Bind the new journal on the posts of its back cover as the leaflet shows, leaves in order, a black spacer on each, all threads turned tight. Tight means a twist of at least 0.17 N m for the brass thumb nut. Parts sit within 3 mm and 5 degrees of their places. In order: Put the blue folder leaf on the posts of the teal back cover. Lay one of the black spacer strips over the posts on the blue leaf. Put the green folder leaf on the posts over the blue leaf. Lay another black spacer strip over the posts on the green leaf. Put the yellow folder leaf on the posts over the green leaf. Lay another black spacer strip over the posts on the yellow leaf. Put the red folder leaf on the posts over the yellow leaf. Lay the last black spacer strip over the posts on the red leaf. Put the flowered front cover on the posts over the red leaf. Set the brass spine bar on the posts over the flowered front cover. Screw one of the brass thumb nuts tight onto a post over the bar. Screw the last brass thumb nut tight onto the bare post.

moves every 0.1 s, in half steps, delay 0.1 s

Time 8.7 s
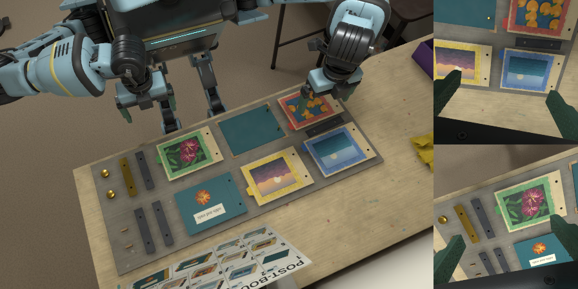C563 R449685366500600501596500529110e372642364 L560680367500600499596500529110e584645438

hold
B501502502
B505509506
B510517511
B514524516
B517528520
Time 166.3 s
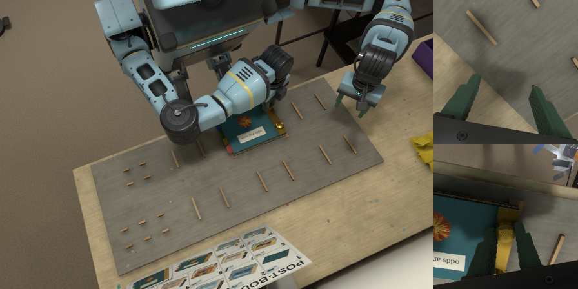C563 R532730400499600500582501557023e469680356 L591715385501600500414500552064e621673455

R502500501500614500500
R502500501500614500500
R502500501500612500500e500496500
R502500501500612500500
R502500501500612500500
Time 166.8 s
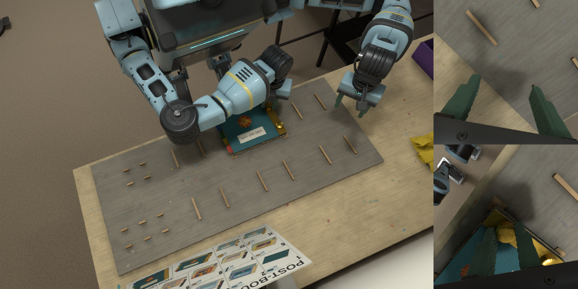C563 R532730400499600500590501456023e469680356 L591715385501600500414500552064e621672455

R502500501500612500500
R502500501500614500500
R502500501500614500500
R502500501500612500500
R502500501500612500500
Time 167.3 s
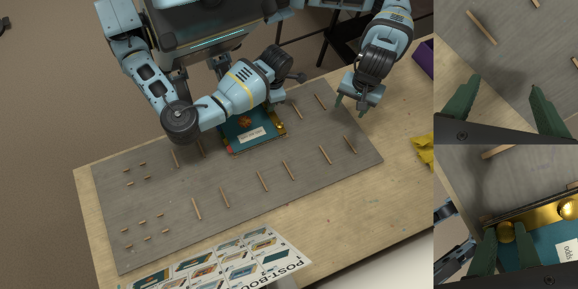C563 R532730400499600500505500400023e469681356 L591715385501600500414500552064e621673456

R502500501500614500500
R502500501500612500500
R502500501500612500500
R503500499500612500500
R503500499500612500500e502498501
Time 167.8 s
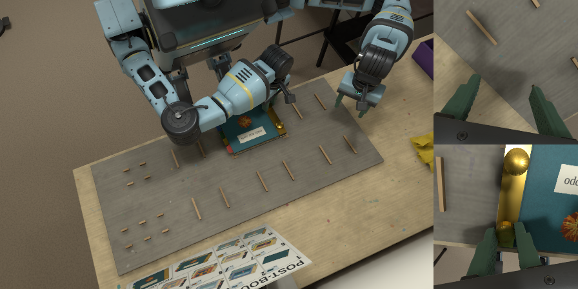C563 R532730400499600500415499447023e469683356 L591715385501600500414500552064e621673456

R503500499500614500500
R502500501500616500500
R502500501500616500500
R502500501500582500500
R500500500500534500500
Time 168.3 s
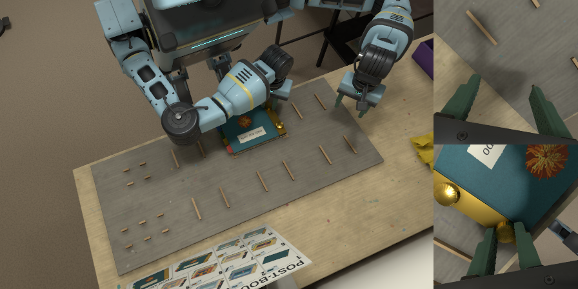C563 R532730400499600500409499541023e469683356 L591715385501600500414500552064e621673455

hold
hold
R502500501500486500510
R502500501500466500500
R500500500500432500500
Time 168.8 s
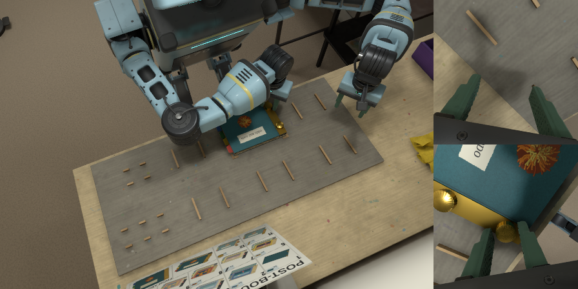C563 R532730400499600500406499534033e469683356 L591715385501600500414500552064e621673455

R498500499500400500500
R501500498500388500500
R501500498500386500500
R500500500500388500500
R500500500500388500500
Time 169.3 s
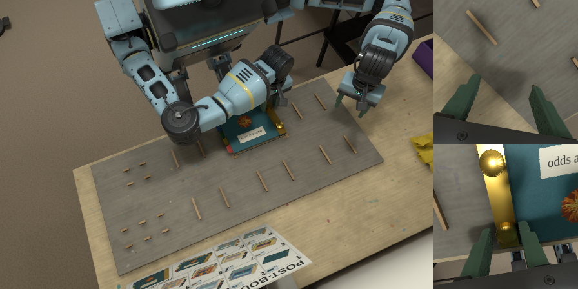C563 R532730400498600500421499438033e469682356 L591715385501600500414500552064e621673455

R500500500500386500500
R500500500501388498500
R500500500501388498500
R500500500500388500500
R500500500500386500500
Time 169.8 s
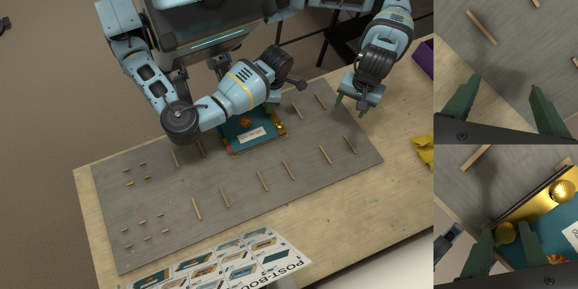C563 R532730400499600500516500401033e469681356 L591715385501600500414500552064e621673455

R500498500500388500500
R500498500500388500500
R500500500500386500500
R500500500500388500500
R500500500500388500500
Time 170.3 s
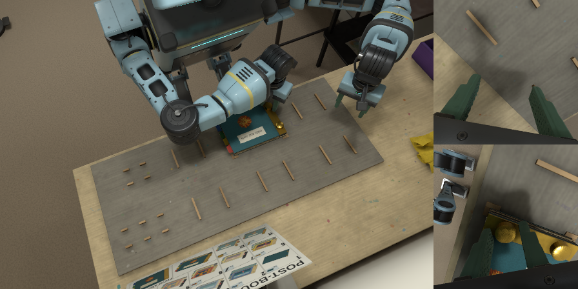C563 R532730400499600500594501466033e469680356 L591715385501600500414500552064e621673455

R500500500500388500500
R500500500500388500500
R500500500500386500500
R500500500500388500500
R500500500500388500500
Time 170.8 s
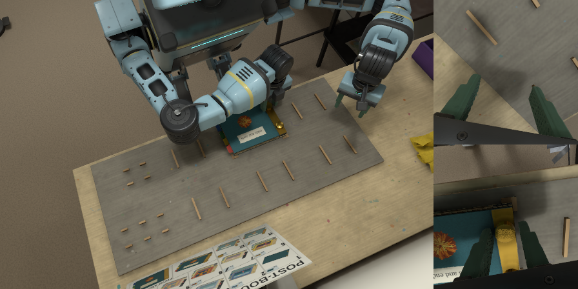C563 R532730400499600500575501566033e469680356 L591715385501600500414500552064e621673455

R500500500499388502500
R500500500499388502500
R500500500500388500500
R500502500500392500500
R500500500500430500500
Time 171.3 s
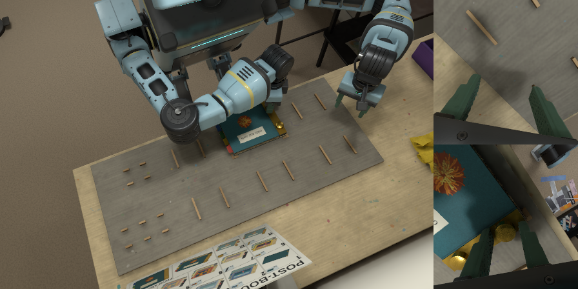C563 R532730400498600500481500598033e469679356 L591715385501600500414500552064e621673455

R500500500500474500500
R500500500
hold
R500500500500502500466
R500500500500512500500
R500500500500530500500
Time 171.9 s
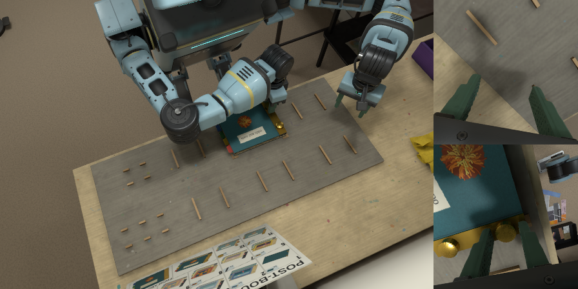C563 R532730400499600500473500596024e469679356 L591715385501600500414500552064e621673455

R500500500500564500500
R500500500500598500500
R500500500500612500500
R500500500500614500500
R500500500500614500500
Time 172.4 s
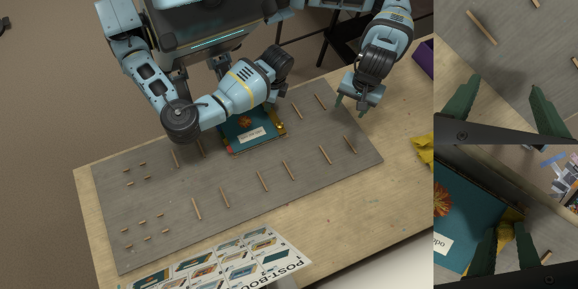C563 R532730400498600500555501584023e469680356 L591715385501600500414500552064e621673455

R500500500500614500500
R500500500500612500500
R500500500500612500500
R500500500500612500500e500496500
R500500500500612500500
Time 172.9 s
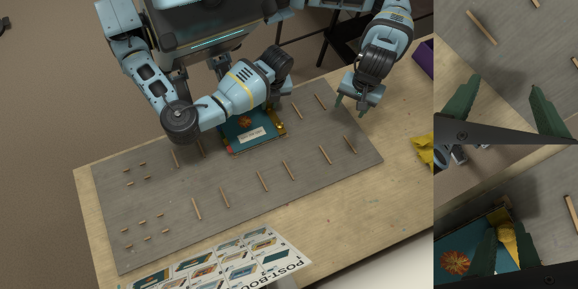C563 R532730400499600500600501493023e469680356 L591715385501600500414500552064e621673455

R500500500500612500500
R500500500500614500500
R500500500500614500500
R500500500500612500500
R502500501500612500500
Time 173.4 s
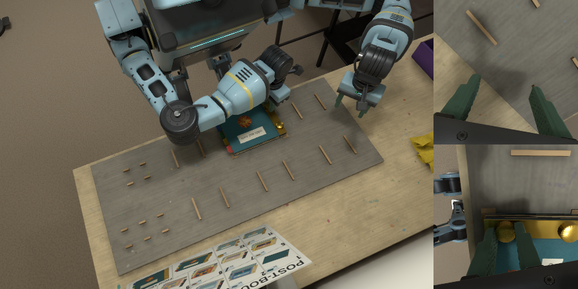C563 R532730400499600500542500409023e469681355 L591715385501600500414500552064e621673456

R502500501500612500500
R502500501500614500500
R502500501500614500500
R502500501500614500500
R502500501500612500500
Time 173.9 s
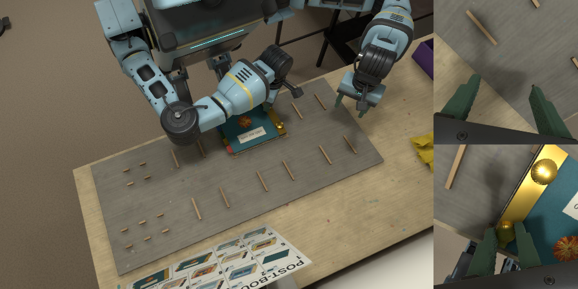C563 R532730400499600500441499419023e469682356 L591715385501600500414500552064e621673455

R502500501500612500500
R502500501500614500500e502498501
R502500501500618500500
R502500501500618500500
R502500501500610500500
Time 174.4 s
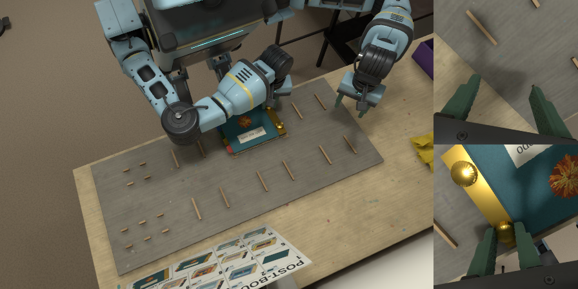C563 R532730400499600500401499515023e469683356 L591715385501600500414500552064e621673455

R500500500500570500500
hold
hold
R500500500500500500500
R500500500500498500510
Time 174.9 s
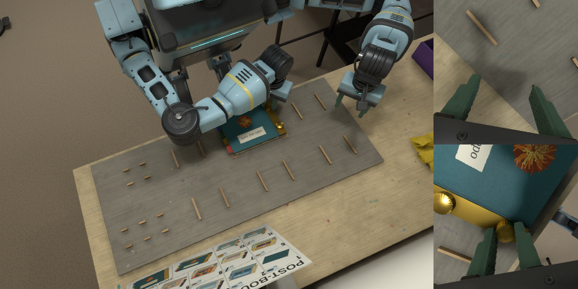C563 R532730400499600500410499544023e469684356 L591715385501600500414500552064e621673455

R500500500500486500500
R500500500500468500500
R500500500500432500500
R500500500500400500500
R500500500500386500500
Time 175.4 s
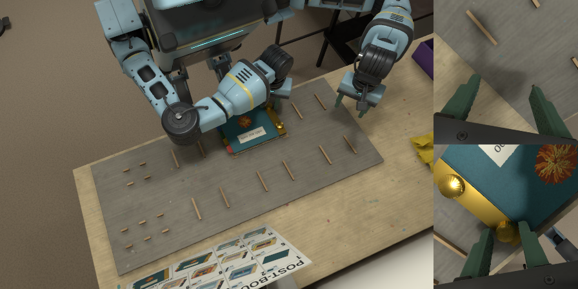C563 R532730400499600500400499497033e469683356 L591715385501600500414500552064e621673455

R500500500500382500500
R500500500500382500500
R500500500500382500500
R500500500500384500500
R500500500500386500500
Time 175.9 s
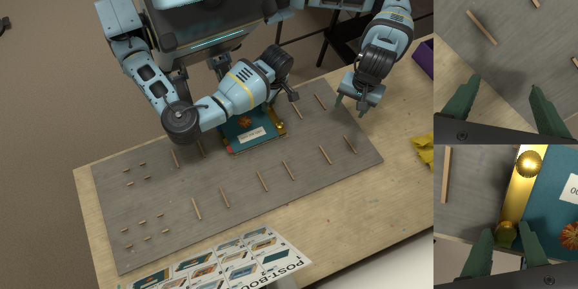C563 R532730400499600500458499409033e469682356 L591715385501600500414500552064e621673455

R500500500500388500500
R500500500500388500500
R500500500500388500500
R500500500500388500500
R500500500500386500500
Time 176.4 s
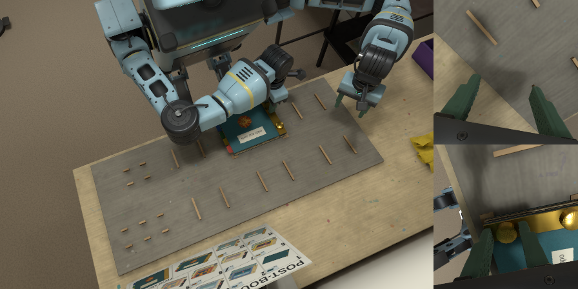C563 R532730400499600499558500419033e469681356 L591715385501600500414500552064e621673455

R500500500502386501500
R500500500502388501500
R500500500500388500500
R498500499500388500500
R500500500500388500500
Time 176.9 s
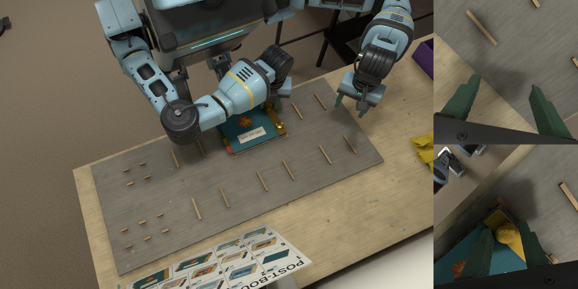C563 R532730400499600500599501512033e469680356 L591715385501600500414500552064e621673455

R500500500500388500500
R500500500500388500500
R500500500500386500500
R500500500500386500500
R500500500500388500500
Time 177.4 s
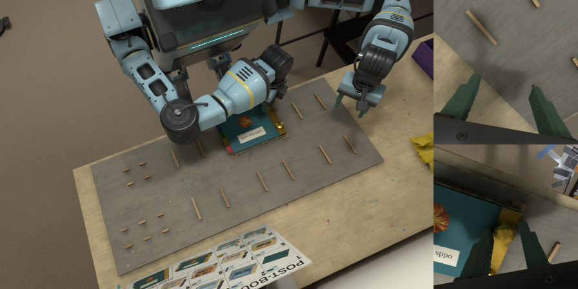C563 R532730400499600500537501593033e469680356 L591715385501600500414500552064e621673455

R500500500500388500500
R500500500500398500500
R500500500500440500500
R500500500500480500500
hold
